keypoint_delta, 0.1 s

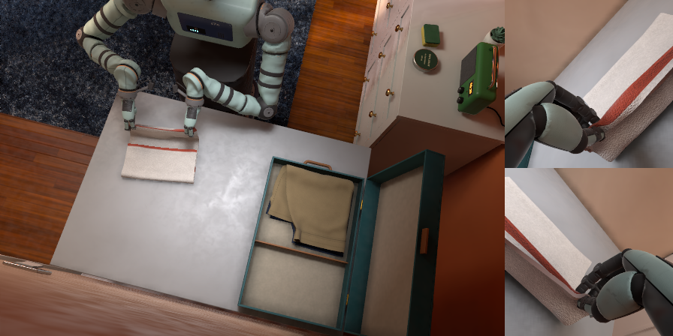R -350 1416 628, -2 98 -18, -10 -18 -98, 0, tips 10 36 102, 19 47 104, 3 49 105. L -139 1417 609, -2 98 -17, 10 17 98, 0, tips 14 -34 104, 19 -47 105, 4 -45 104. Base. Camera 1495, 6 95 31, 100 -7 0

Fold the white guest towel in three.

R498496480501500511501502510t507525486i498484492m501491496 L498495479502502512502504511t503472484i498520490m500508496 B500500500
